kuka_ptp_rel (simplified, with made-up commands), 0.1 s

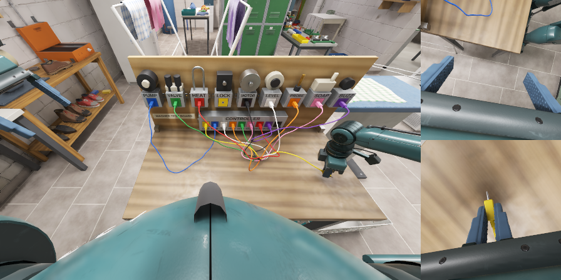R joints 79 73 -106 97 75 -77 146, 380 -465 34, -13 -22 -97, -89 46 1, 12. L joints -6 128 -8 96 -25 76 83, 380 402 324, 0 -44 -90, -100 0 0, 110. Torso joints 418. Base. Head 0 49. Camera 107 0 544, 66 0 -75, 0 -100 0

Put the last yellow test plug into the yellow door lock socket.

R: PTP_REL {A1 1.28, A2 0.30, A3 0.99, A4 1.13, A5 0.34, A6 -2.66, A7 -0.74}
R: GRIP(0.0)
L: PTP_REL {A1 -0.05, A2 0.00, A3 0.03, A4 -0.03, A5 0.01, A6 0.00, A7 0.00}
